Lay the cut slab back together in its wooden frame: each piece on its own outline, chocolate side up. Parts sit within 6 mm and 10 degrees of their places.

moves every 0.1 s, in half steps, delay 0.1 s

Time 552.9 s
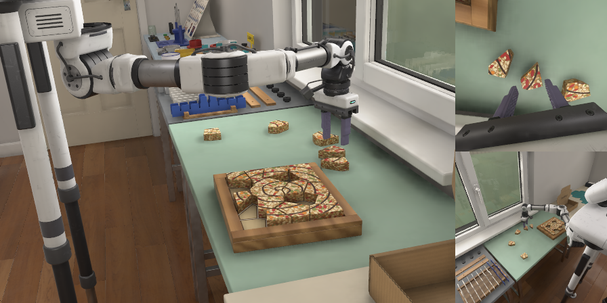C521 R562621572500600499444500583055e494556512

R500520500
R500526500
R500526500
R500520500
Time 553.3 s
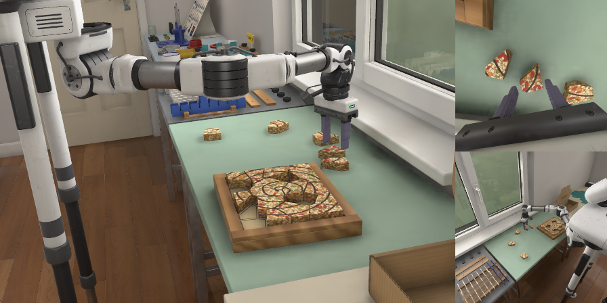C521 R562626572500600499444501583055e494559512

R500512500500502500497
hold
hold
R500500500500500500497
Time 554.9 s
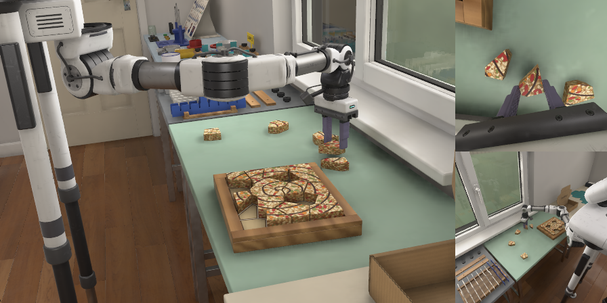C521 R562622572500600500444500583046e494557511

R461456445498506500500
R451474429500508500500
R442490419500508500500e441490423
R440498417500508502500e433486425
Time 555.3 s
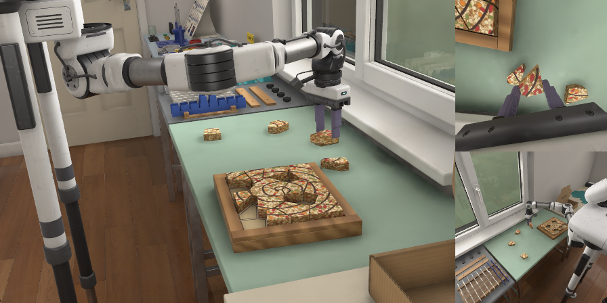C521 R554612560501600499448501585046e486552500

R440500415500508502500
R438500415500508502500
R438500415500508500500
R440500415500508500500e419494444
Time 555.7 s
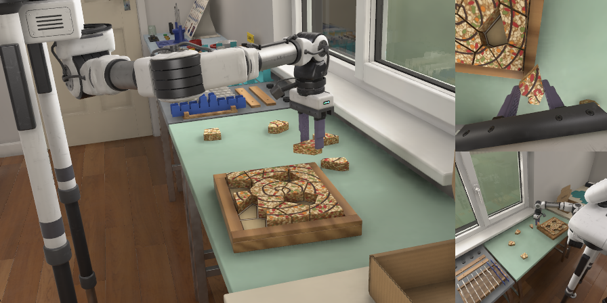C521 R539612540501600500453501589046e466550480

R444500421500508502500
R451502431500508502500
R461508447
R473512463498504500500
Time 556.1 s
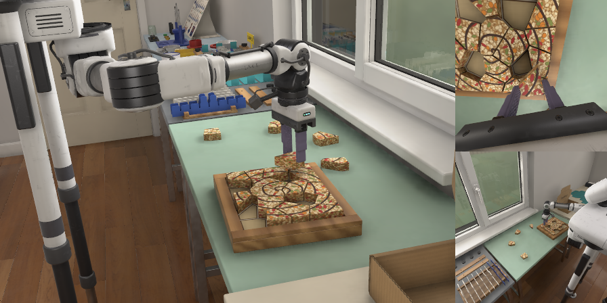C521 R527612523501600500459500591046e451550472

R486508480
hold
R500500500500500502500
hold
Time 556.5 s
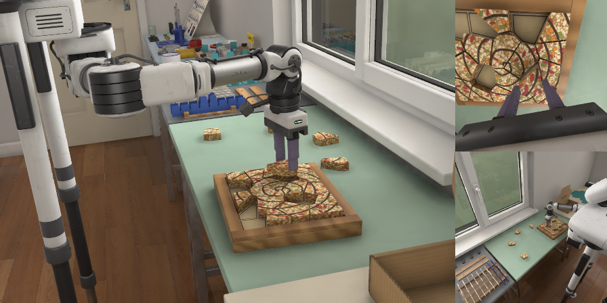C521 R524614520500600499460501592046e449551471

hold
R500506500
R500510500
R500516500
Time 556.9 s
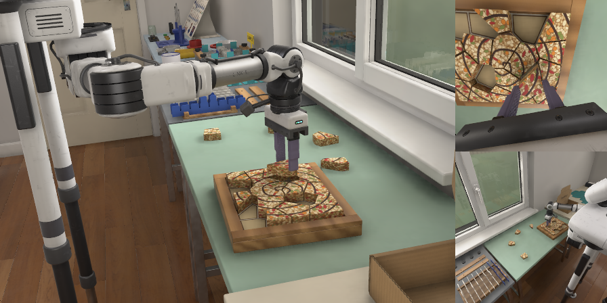C521 R524615520500600499460501592046e449551471

R500522502
R500522502e502508500
R500518500e500500500
R500512498
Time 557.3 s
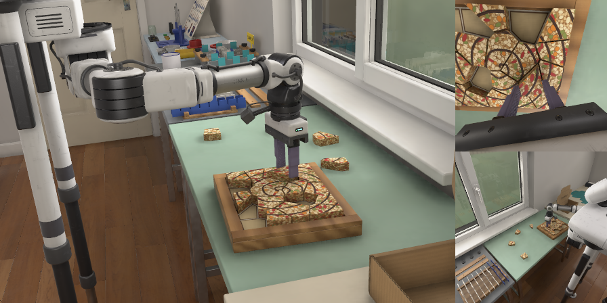C521 R524619520500600499460500592046e449553471

R500506500500500500506
hold
hold
R500500500
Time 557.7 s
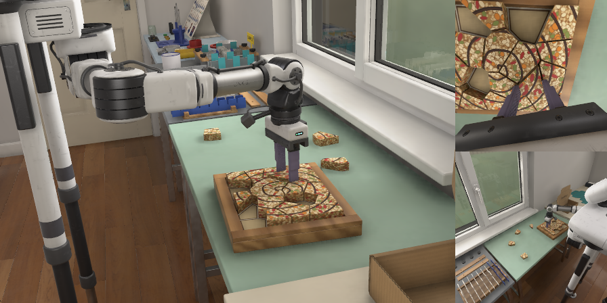C521 R524620520500600499460501592046e449553471

hold
hold
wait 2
R500492500
R502484504502500500500
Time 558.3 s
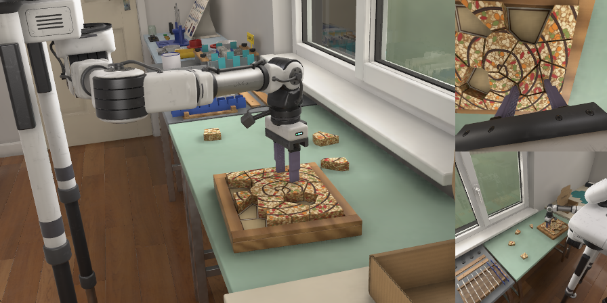C521 R524620520500600499460501592052e449553471

R508480522
R519480544500500500520
R531484571498502500500
R540490593e577492543
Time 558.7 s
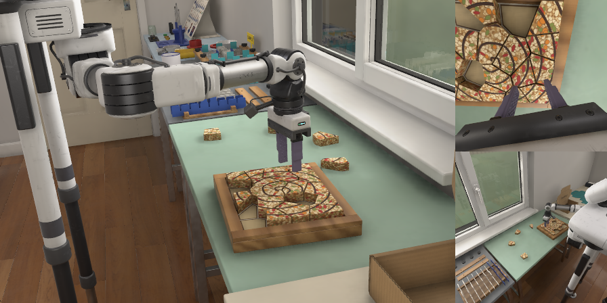C521 R528616529500600499460500592052e457552474

R544496605500502500500e585492554
R546498609500502500500e589500564
R548500613500502500500e585502570
R548500613e582500578
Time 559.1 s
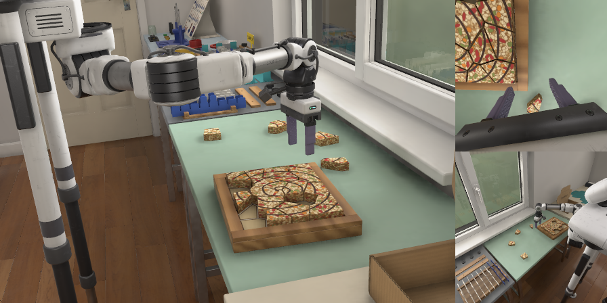C521 R538615553500600499462501592072e476551488

R546500613500502500500e576506583
R546500613e568504585
R546500611502502498500e564502593
R546502609e556506595
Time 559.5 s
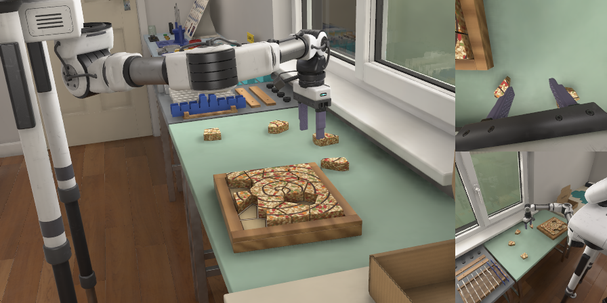C521 R547615574500600499463501593072e488551503

R542508603500502500500e548512595
R538518591500502500500e540512591
R531528569500502498500
R523530548
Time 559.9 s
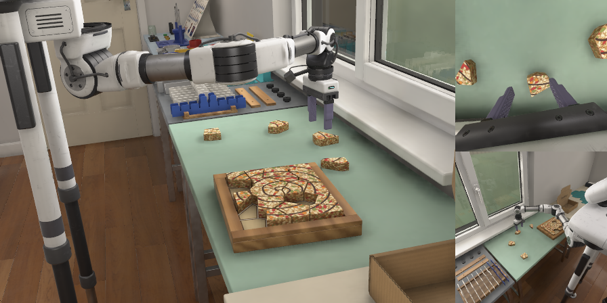C521 R556618596500600499464501593072e499553524

R510520524
R504508508
hold
hold
R500510498
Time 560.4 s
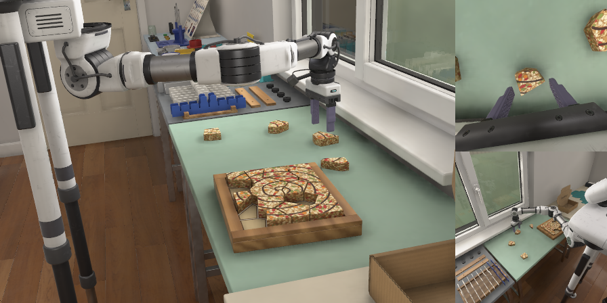C521 R558621601500600499465501594072e502556531

R500520498502500500500
R500526498
R500526500
R500520500
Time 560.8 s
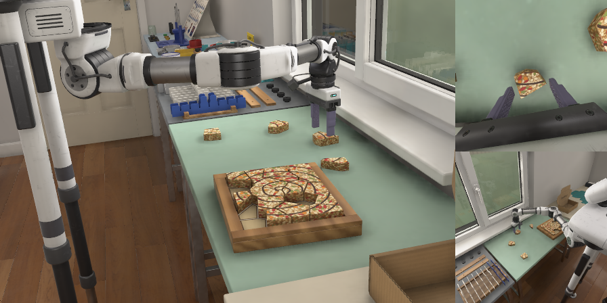C521 R558626600500600500465500594072e502559530

R500512500500500500497
R500506500
hold
R500500500500500500497
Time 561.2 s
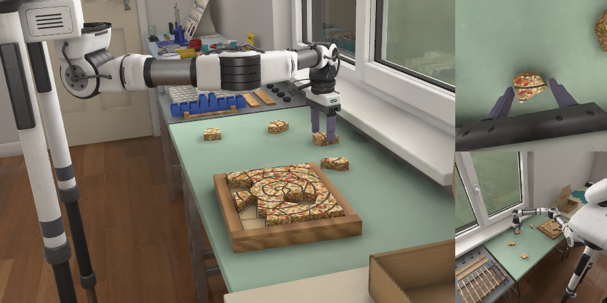C521 R558628600500600500465500593070e502560530

hold
R500500500500500500497
hold
R500500500500500500497
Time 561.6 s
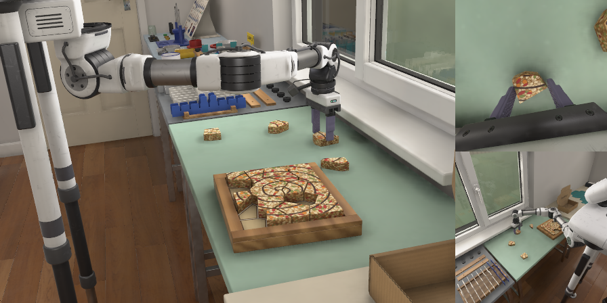C521 R558628600500600500465500593063e502560530

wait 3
R500500500500500500497
hold
hold
R500474500
R498446498e496468492
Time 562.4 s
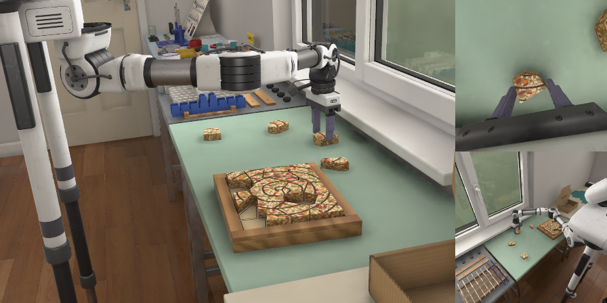C521 R558628600500600500465500593061e502560530

R490432486500490500500e494460482
R479438472500476500500e489466468
R469456455500462500500e479476444
R461474443500452500500e473484433
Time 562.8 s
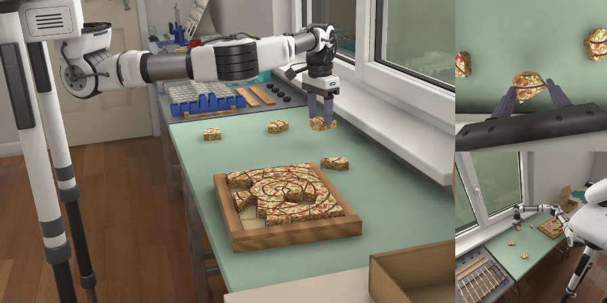C521 R555614596501600500453500589061e500553526

R455490435500446500500
R453498431500444500500
R453500431500444500500
R453500431500442500500e457500431
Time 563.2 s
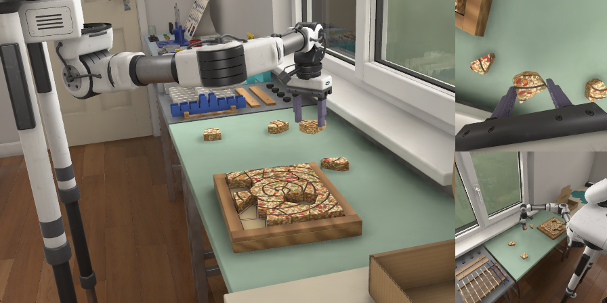C521 R545612582501600500422501563061e493552510

R451500431498442500500e453498433
R451500429498442500500e449500435
R453500431500442502500e447502439
R453500431500442502500e443502441
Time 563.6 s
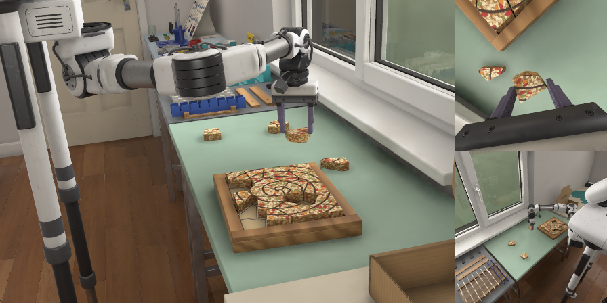C521 R533612565501600500402500518061e479552491

R451500431500442500500e439506443
R451500429500442500500e433504443
R453500429498442500500e433504449
R453500431498442500500e431506453
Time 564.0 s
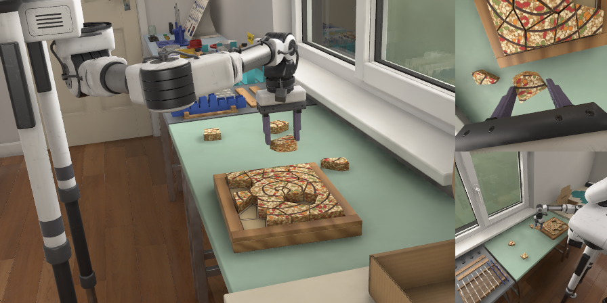C521 R523612549501600501403501474061e465553479

R451500431500442500500e427506457
R451500429500442502500e425504461
R451500429498442502500e423504465
R453500431498442500500e421506469
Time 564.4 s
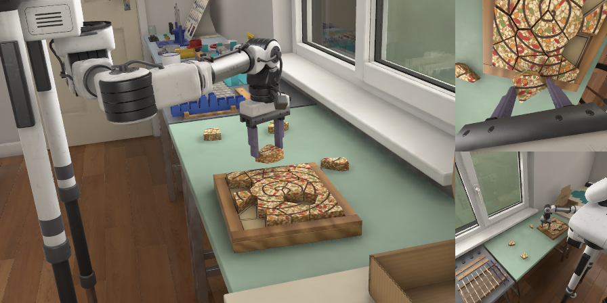C521 R512612534500600500424500435061e448554470

R453500431500442500500e415506472
R451500431500444500500e416508478
R455500435498448500500e422504483
R461502443498452500500
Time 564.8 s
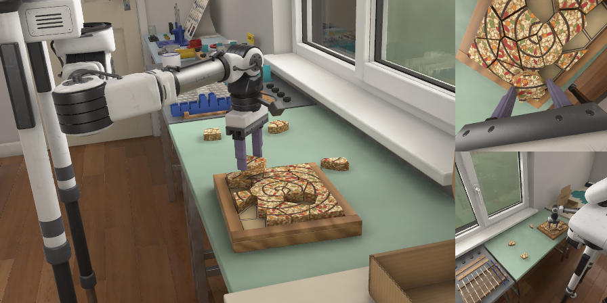C521 R503612521500600500453500412061e434556465

R469508457500462502500
R477512470500474502500
R490508484500486500500
hold
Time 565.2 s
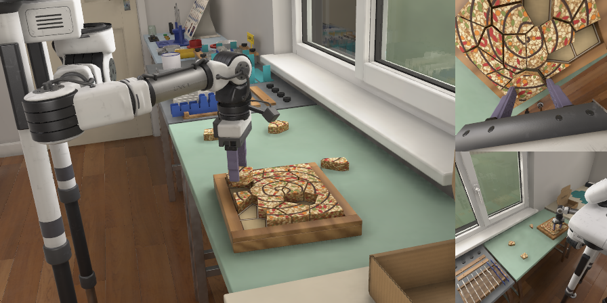C521 R497614512499600500477500403061e420558464

R500500500
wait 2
R500504500
R500510500
R500516500
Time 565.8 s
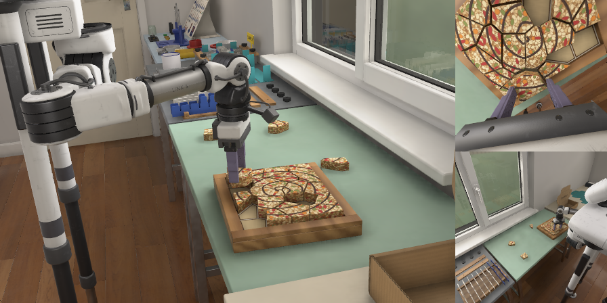C521 R497614512500600500477500403061e420558464

R500520500
R500522500
R500520500
R500512500
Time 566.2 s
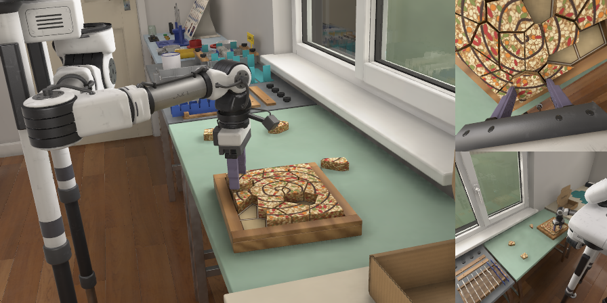C521 R496619512500600500477500403061e420561464

R500506500500500500506
hold
hold
hold
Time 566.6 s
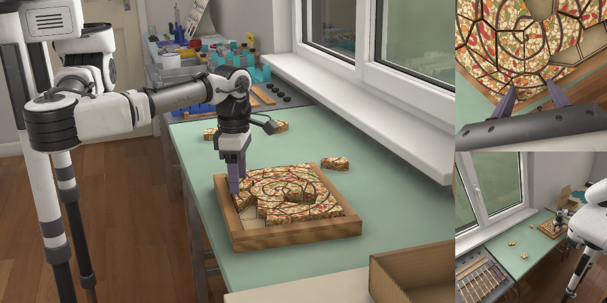C521 R496620512499600500477500403067e420562464

hold
hold
R500492500
R500484504e500484498
R496478522500498500500
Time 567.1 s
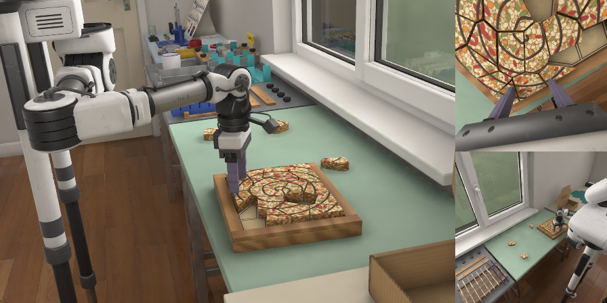C521 R497619512500600500477500403067e420561464

R493478548500496500497
R487484578500492500500
R484492598500490500500
R484496612500490500500e580492514
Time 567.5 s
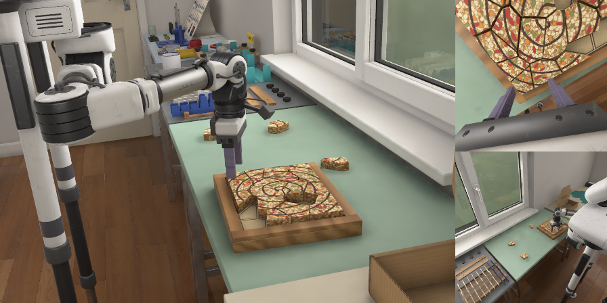C521 R494615525500600500481500402065e426559464

R482500618500490500497e596492524
R480502620500488500500e607496534
R482500620502488500500e611494544
R482500620502490500500
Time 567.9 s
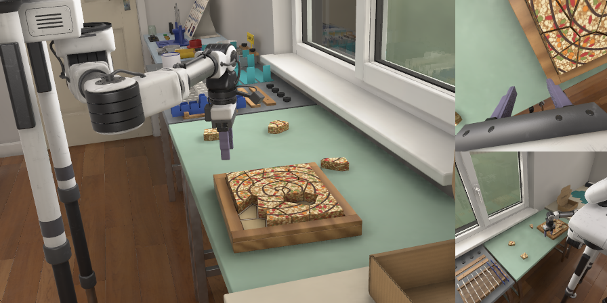C521 R490615551500600499489499401061e446557469

R482500620500490500500
R482500620500488500500
R480500620502488500500e610496594
R480500620502488500500e602494604
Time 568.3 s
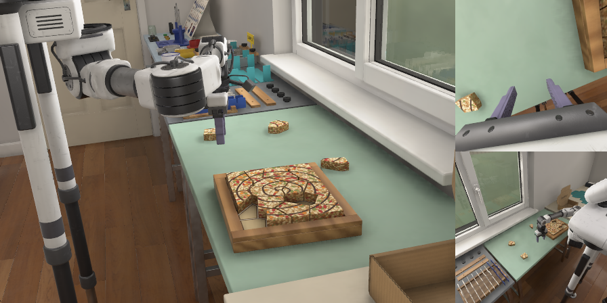C521 R486615580500600499499499400061e479556490

R482498620502490500500e592496614
R482500620502490502500e580496624
R480502618500488502500
R482506610500488500500
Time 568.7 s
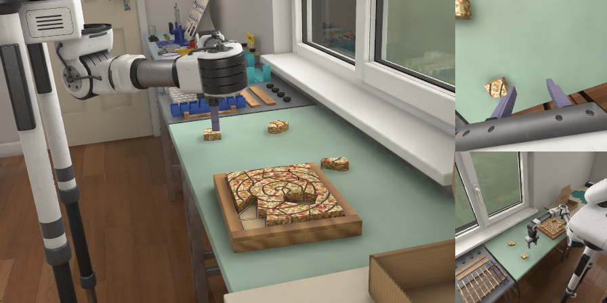C521 R482615603499600499506499400061e493555510

R484516598502490500500
R487526576502494500500
R493532552502496498500
R496522526
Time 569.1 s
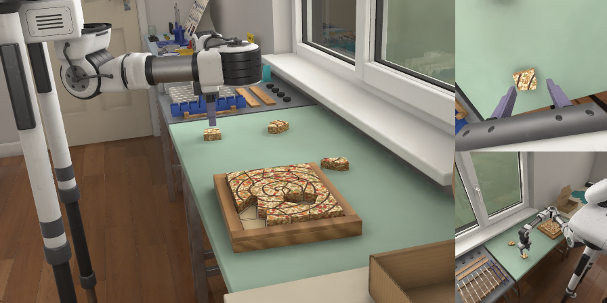C521 R479620623500600499512499401061e503558536

R498508508
hold
hold
R502510500e500498498
R500522500500500502500
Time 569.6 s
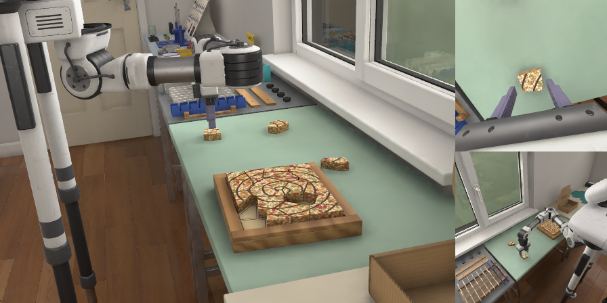C521 R479621624500600500513500401061e503559537

R500530498
R500532500
R500524500
R500514500500500500497
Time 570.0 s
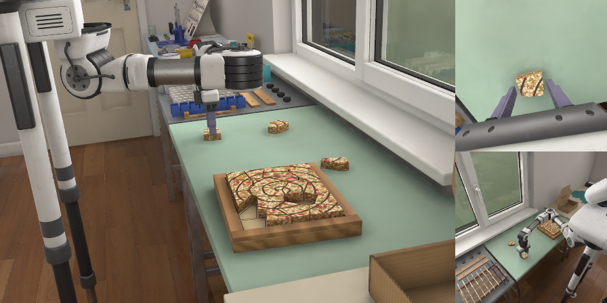C521 R479627624499600500513500401061e503562537

hold
R500502500
hold
hold
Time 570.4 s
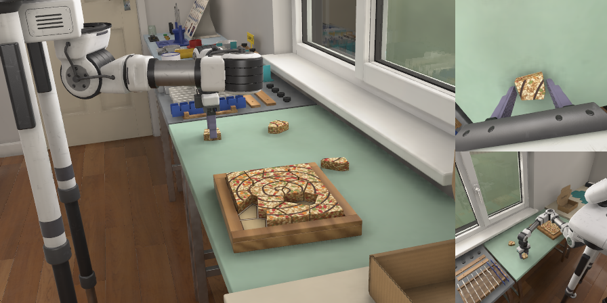C521 R479629624499600500513500401061e503563537

R500500500500500500497
hold
R500500500500500500497
hold
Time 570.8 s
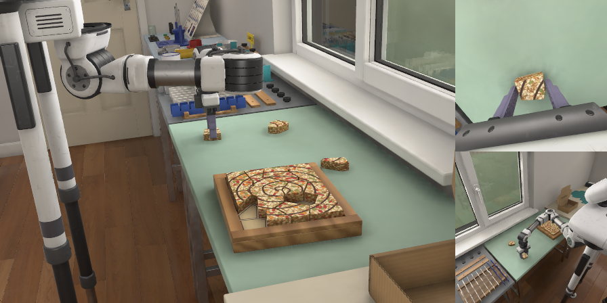C521 R479629624499600500513500401055e503563538

R500500500500500500497
hold
hold
R500500500500500500497
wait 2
R500474500
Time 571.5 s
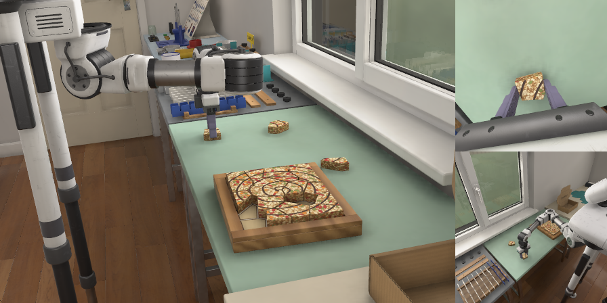C521 R479629624499600500513500401050e503563538

R500446496500502498500
R504434474500514498500e493460472
R509438448500530500500e485460444
R514456420500550502500e474476406
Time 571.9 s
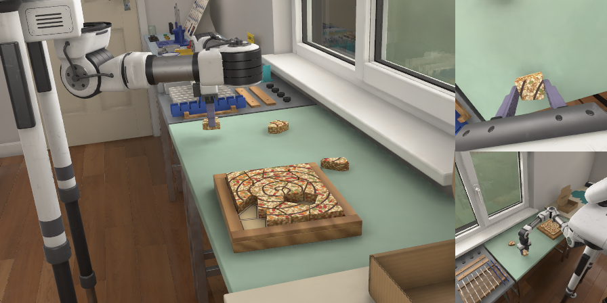C521 R479618621500600500505500400050e503558535

R516478396500564502500e458486385
R520492380500574500500
R520498374500578500500
R522498372500578500500e407498368
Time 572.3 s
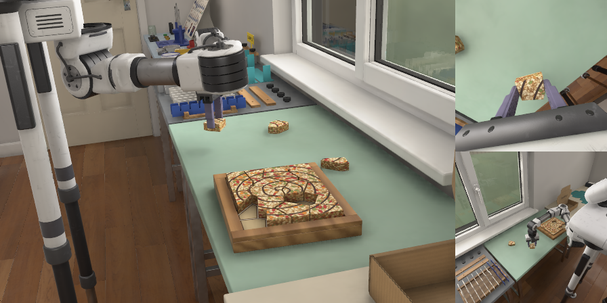C521 R483613597500600500456500410050e494554511

R522500372500578500500e394496376
R522500372498580500500e386494390
R520500372498580502500e380498406
R522502372500578500500e372500418
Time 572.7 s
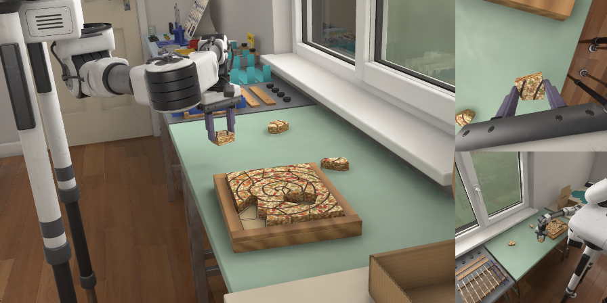C521 R488613566500600501409500458050e464554478

R522500372500578500500e375498436
R520500372498578500500e379500448
R520500374498578500500e387496462
R522500374500578500500e397496474
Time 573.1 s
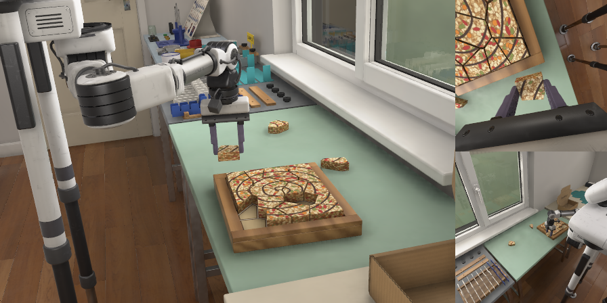C521 R493614538500600500401500516050e437554466

R522498372500578500500e408498482
R520498372498578500500e424496489
R520500374498580500500e436498493
R522500374498580500500e452498497
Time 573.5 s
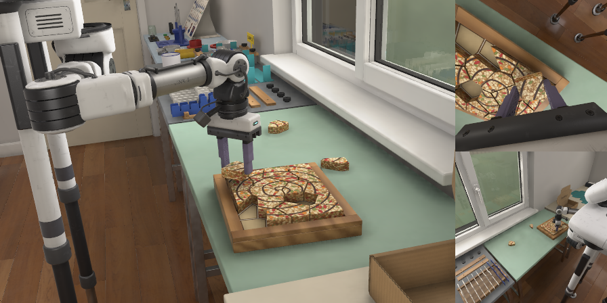C521 R497613514500600500423500564050e423554464

R520500376500576500500e462500499
R518500384500570500500e478500500
R516500398498564500500e488498500
R512506420498550500500e494498500
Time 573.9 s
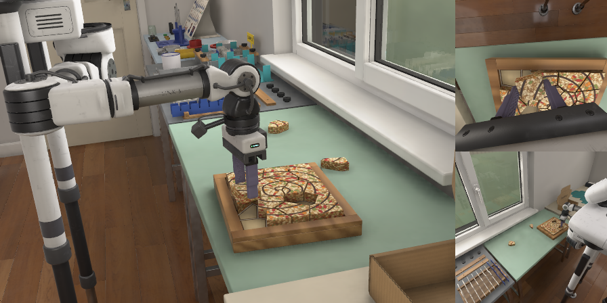C521 R501614487500600500469500595050e414554464

R509512444500534500500
R505508472500518500500
R504502492
hold
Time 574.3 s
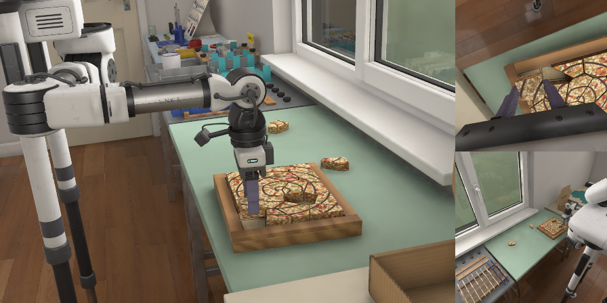C521 R503615477500600500491500600050e413554463

hold
R500506502
R500512502
R500520502
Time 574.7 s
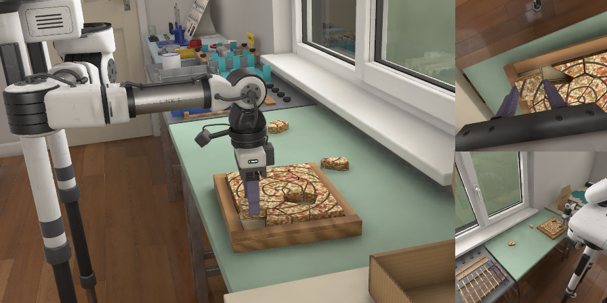C521 R503617477500600500491500600050e413555463

R500526500
R500526500
R500522500
R500516500
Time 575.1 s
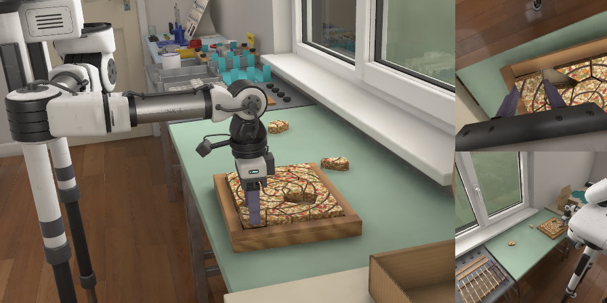C521 R503621477500600500491500600050e414557463

R500510500500500500506
hold
hold
hold
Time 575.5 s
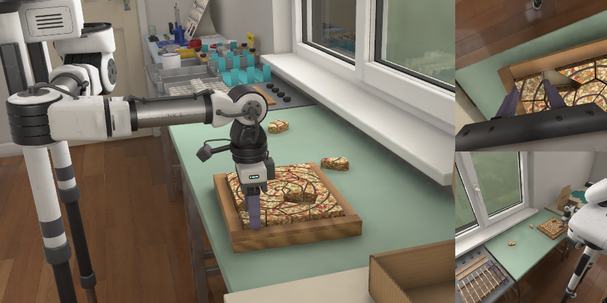C521 R503623477500600500491500600056e414559463

hold
hold
R500480500e496482500
R500464504
R504464524500498500500
